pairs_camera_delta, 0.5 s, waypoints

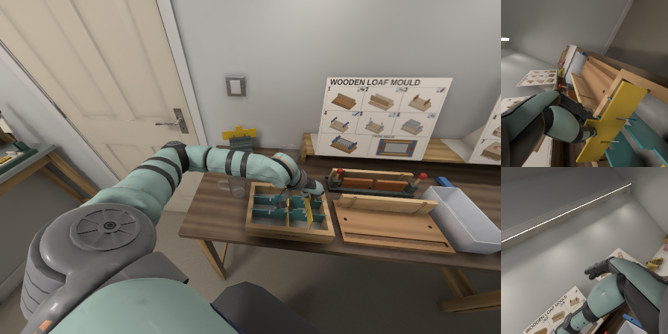R 559 50 78, -45 -62 64, 87 -45 17, 81, tips 13 -10 103, 18 89 104, 3 90 105. L 198 98 559, 16 46 87, -99 3 16, 0, tips 13 -32 105, 22 -43 106, 5 -44 105. Base. Head 33 42. Camera 592, -3 -72 -70

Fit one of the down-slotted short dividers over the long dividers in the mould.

R: position x=+0 y=+0 z=+0 | L: position x=-1 y=+7 z=+2 rotation rx=+2.5 ry=+0.2 rz=-0.3 grip=+1 thumb thumb_x=+2 thumb_y=-18 thumb_z=-7 index index_x=-3 index_y=+7 index_z=-3 middle middle_x=+0 middle_y=+7 middle_z=-4 | head pan=-0.1 tilt=+0.0
